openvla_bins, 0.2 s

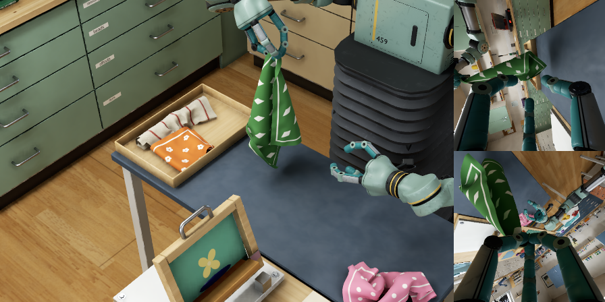R 118 -226 1684, 53 84 13, 60 -26 -76, 0, tips 0 -10 144, 6 3 143, -5 4 143. L 281 28 1721, -60 -28 75, 49 60 63, 46, tips 0 31 146, 26 -15 146, -27 -16 146. Base. Camera 1324, -5 -75 -66

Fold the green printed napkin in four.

128 128 128 128 128 128 0 128 128 128 128 128 128 128 128 128 128 128 128 128 128 128 83 128 128 128 128 128 128 128 128 128 128 128 128
